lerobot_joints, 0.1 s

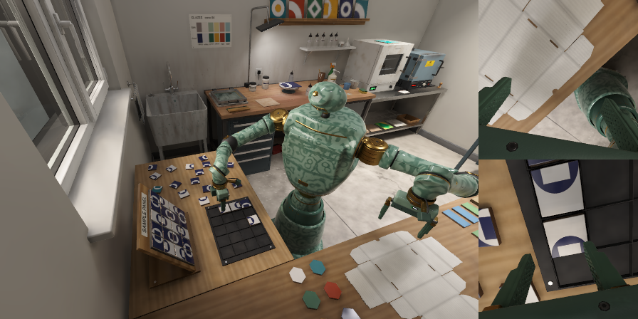R joints 72 34 -59 81 109 -125 -69, 566 -241 43, 0 0 -100, 49 87 0, 61. L joints 95 89 -62 121 159 -143 91, 346 425 229, 0 0 -100, 0 -100 0, 110. Torso joints 293. Base. Camera 1080 282 847, -63 -51 -59, -64 77 2
{"right_j1.pos": 71.9, "right_j2.pos": 34.5, "right_j3.pos": -58.6, "right_j4.pos": 81.0, "right_j5.pos": 109.4, "right_j6.pos": -125.0, "right_j7.pos": -68.9, "right_grip.pos": 55, "left_j1.pos": 95.2, "left_j2.pos": 89.0, "left_j3.pos": -62.3, "left_j4.pos": 121.4, "left_j5.pos": 158.9, "left_j6.pos": -142.9, "left_j7.pos": 90.5, "left_grip.pos": 100, "t1.pos": 292.5, "forward.pos": 0.0, "left.pos": 0.0, "turn_left.pos": 0.0}

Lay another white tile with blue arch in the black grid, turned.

{"right_j1.pos": 71.6, "right_j2.pos": 37.3, "right_j3.pos": -56.0, "right_j4.pos": 77.5, "right_j5.pos": 109.0, "right_j6.pos": -124.8, "right_j7.pos": -77.1, "right_grip.pos": 55, "left_j1.pos": 95.2, "left_j2.pos": 89.0, "left_j3.pos": -62.4, "left_j4.pos": 121.4, "left_j5.pos": 158.9, "left_j6.pos": -142.9, "left_j7.pos": 90.5, "left_grip.pos": 100, "t1.pos": 292.5, "forward.pos": -0.1, "left.pos": 0.0, "turn_left.pos": 0.0}
